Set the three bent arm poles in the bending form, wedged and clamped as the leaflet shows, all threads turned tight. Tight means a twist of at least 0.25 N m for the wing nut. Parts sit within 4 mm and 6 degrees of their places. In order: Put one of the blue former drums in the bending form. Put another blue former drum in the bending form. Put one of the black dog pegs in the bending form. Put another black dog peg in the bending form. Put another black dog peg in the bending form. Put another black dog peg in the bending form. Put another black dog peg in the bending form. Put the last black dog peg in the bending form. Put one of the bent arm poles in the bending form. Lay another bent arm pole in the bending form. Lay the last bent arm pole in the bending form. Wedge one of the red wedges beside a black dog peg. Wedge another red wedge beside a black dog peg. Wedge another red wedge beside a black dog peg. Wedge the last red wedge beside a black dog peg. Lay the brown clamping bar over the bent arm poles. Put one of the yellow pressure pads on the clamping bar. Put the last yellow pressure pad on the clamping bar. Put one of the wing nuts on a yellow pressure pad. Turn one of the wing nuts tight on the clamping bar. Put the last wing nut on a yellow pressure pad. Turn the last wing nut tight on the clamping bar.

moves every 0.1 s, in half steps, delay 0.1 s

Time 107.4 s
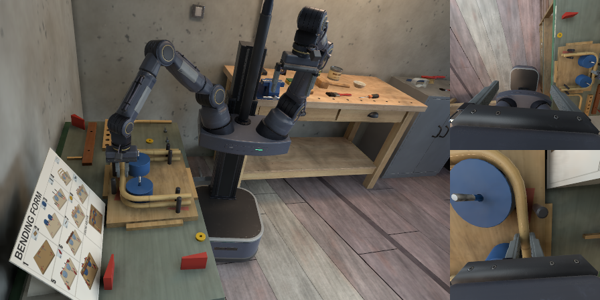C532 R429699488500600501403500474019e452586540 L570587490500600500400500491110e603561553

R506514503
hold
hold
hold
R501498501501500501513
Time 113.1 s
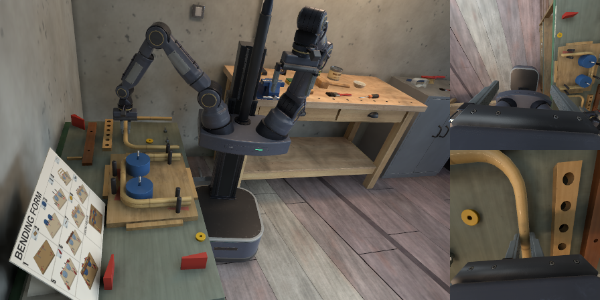C532 R406702584499600500404499473019e449575580 L570587490500600500400500491110e603561553

R510392468
R516412442
R521430421
R527456404
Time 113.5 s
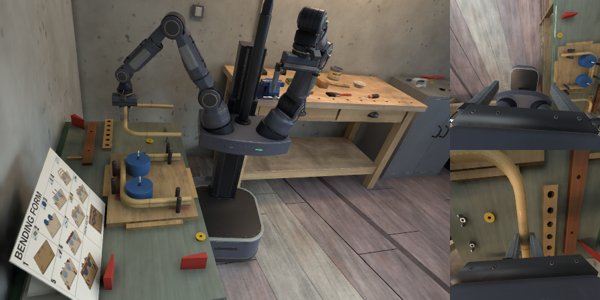C532 R408684577499600500404500473019e460566578 L570587490500600500400500491110e603561553

R528476394
R528492394
R528496389
R530500390
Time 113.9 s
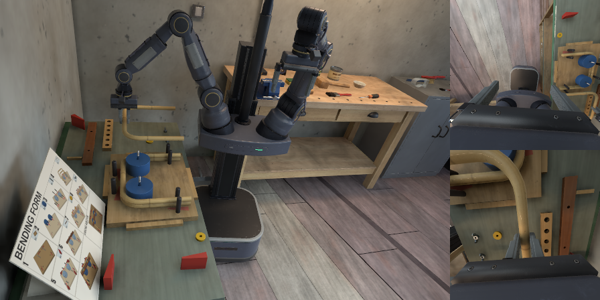C532 R413678552500600501404500473019e464564574 L570587490500600500400500491110e603562552

R530500393 L503498503
R530498390
R530498393
R530498390
